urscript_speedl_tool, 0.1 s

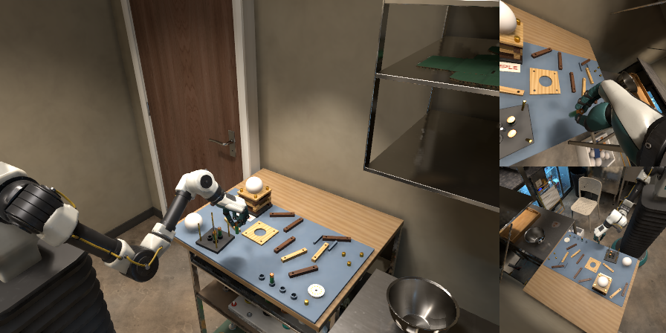R -85 812 1060, 1 100 0, 98 -1 18, 6, tips 15 35 124, 24 56 126, 7 57 125, -10 42 57, -22 41 52. Base. Camera 983, -2 48 87, 100 5 0

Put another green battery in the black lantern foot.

speedl(in_tool([0.244, -0.095, -0.007, 0.00, 0.03, -1.07]), a=5)
rq_move(255)
set_thumb([0.000, 0.000, 0.000])
set_index([0.000, 0.000, 0.000])
set_middle([0.000, 0.000, 0.000])
set_ring([0.000, 0.000, 0.000])
set_little([0.000, 0.000, 0.000])
set_base([0.000, 0.000, 0.00])
